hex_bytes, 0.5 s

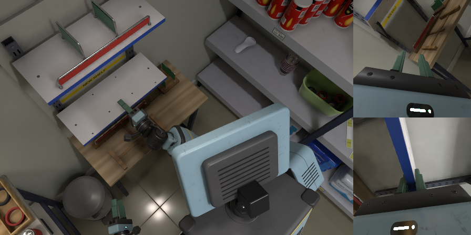R -160 1070 491, -71 1 71, -1 -100 0, 16. L -173 1264 122, -22 8 97, 46 89 3, 35. Base. Camera 1417, 6 92 38, 100 -6 0

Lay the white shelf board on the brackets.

7FA7F48EE7E4803818FF5800800800800800800AF8800800800
